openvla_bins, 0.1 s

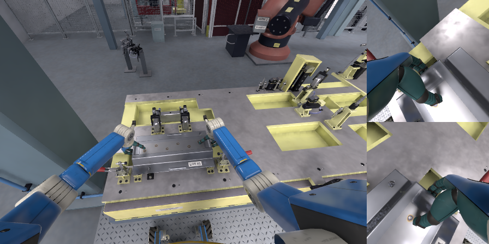R 138 131 882, -51 52 68, 85 21 48, 64, tips 15 5 125, 21 83 125, 4 84 125. L -266 163 852, 48 44 75, 87 -35 -35, 63, tips 15 -6 124, 21 -84 125, 4 -84 125. Base. Head -6 48. Camera 1460, 0 -67 -74

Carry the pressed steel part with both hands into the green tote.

128 128 128 128 128 128 150 128 129 128 128 127 128 128 127 128 128 128 128 128 128 128 117 128 128 128 128 129 128 128 129 128 128 128 128 128 128
